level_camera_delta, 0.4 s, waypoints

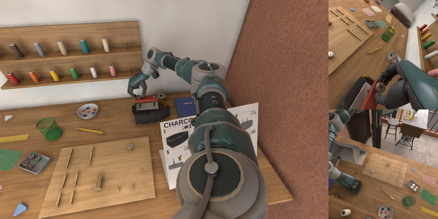R -133 528 633, 1 100 0, -99 1 -17, 24, tips 16 27 125, 24 66 126, 7 66 125, -10 41 66, -21 39 59. Base. Head -60 45. Camera 704, 0 71 71, 100 0 0

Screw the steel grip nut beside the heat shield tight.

R499501501500500500480t500513496i499493498m499494498r500500497l500501498 B500500500
